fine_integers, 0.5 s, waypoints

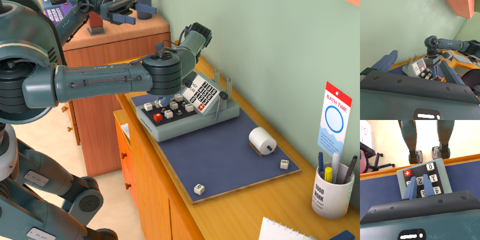R 415 -48 861, -57 -6 -82, -10 100 -1, 18. L 426 172 1039, 68 -73 -7, -73 -68 7, 110. Base. Camera 127 -1144 1524, 25 80 -55, 95 -32 -4
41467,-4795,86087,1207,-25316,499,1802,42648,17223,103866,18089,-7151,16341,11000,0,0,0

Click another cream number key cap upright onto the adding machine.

41487,-4632,85624,1845,-25276,687,1015,42648,17220,103890,18086,-7153,16339,11000,-5,-2,0
